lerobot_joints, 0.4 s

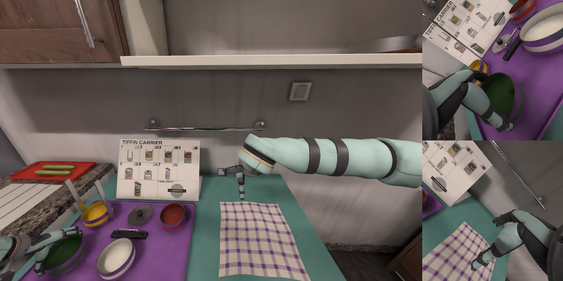R joints 108 54 -80 110 -139 94 -125, 526 -71 246, 0 0 -100, 100 0 0, 81, tips 13 -10 103, 18 89 104, 3 90 105. L joints -11 66 19 103 96 -67 3, 404 504 48, 0 -1 -100, -97 24 0, 81, tips 13 12 101, 18 -97 99, 4 -96 100. Torso joints 220. Base. Camera 170 6 575, 90 4 -43, 4 -100 -1
{"right_j1.pos": 107.6, "right_j2.pos": 53.8, "right_j3.pos": -80.4, "right_j4.pos": 109.8, "right_j5.pos": -139.2, "right_j6.pos": 94.1, "right_j7.pos": -125.0, "right_grip.pos": 100, "right_thumb_x.pos": 12.6, "right_thumb_y.pos": -10.3, "right_thumb_z.pos": 103.3, "right_index_x.pos": 17.8, "right_index_y.pos": 89.0, "right_index_z.pos": 104.3, "right_middle_x.pos": 3.4, "right_middle_y.pos": 89.6, "right_middle_z.pos": 105.3, "left_j1.pos": -11.0, "left_j2.pos": 66.1, "left_j3.pos": 18.8, "left_j4.pos": 103.1, "left_j5.pos": 95.8, "left_j6.pos": -67.0, "left_j7.pos": 3.5, "left_grip.pos": 100, "left_thumb_x.pos": 13.1, "left_thumb_y.pos": 11.7, "left_thumb_z.pos": 101.3, "left_index_x.pos": 18.0, "left_index_y.pos": -96.6, "left_index_z.pos": 98.8, "left_middle_x.pos": 3.7, "left_middle_y.pos": -95.9, "left_middle_z.pos": 99.9, "t1.pos": 220.1, "forward.pos": 0.0, "left.pos": 0.0, "turn_left.pos": 0.0}

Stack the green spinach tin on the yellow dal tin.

{"right_j1.pos": 107.6, "right_j2.pos": 53.9, "right_j3.pos": -80.4, "right_j4.pos": 109.9, "right_j5.pos": -139.2, "right_j6.pos": 94.1, "right_j7.pos": -125.0, "right_grip.pos": 100, "right_thumb_x.pos": 12.6, "right_thumb_y.pos": -10.3, "right_thumb_z.pos": 103.3, "right_index_x.pos": 17.8, "right_index_y.pos": 89.0, "right_index_z.pos": 104.3, "right_middle_x.pos": 3.4, "right_middle_y.pos": 89.6, "right_middle_z.pos": 105.3, "left_j1.pos": -11.4, "left_j2.pos": 67.0, "left_j3.pos": 19.6, "left_j4.pos": 103.7, "left_j5.pos": 96.6, "left_j6.pos": -67.4, "left_j7.pos": 4.3, "left_grip.pos": 100, "left_thumb_x.pos": 13.6, "left_thumb_y.pos": -7.6, "left_thumb_z.pos": 105.1, "left_index_x.pos": 17.7, "left_index_y.pos": -81.7, "left_index_z.pos": 103.7, "left_middle_x.pos": 3.8, "left_middle_y.pos": -89.3, "left_middle_z.pos": 101.6, "t1.pos": 220.1, "forward.pos": 0.0, "left.pos": -0.1, "turn_left.pos": 0.0}
